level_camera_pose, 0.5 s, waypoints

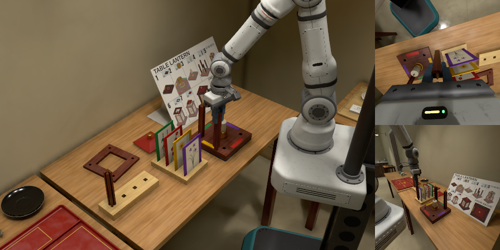R 117 956 1281, -1 100 -1, -77 -1 -64, 20. Base. Camera 1193, 0 61 79, 100 0 0
R529739570499600499423499436020 B500500500

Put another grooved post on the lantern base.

R539748586500600500437500422010
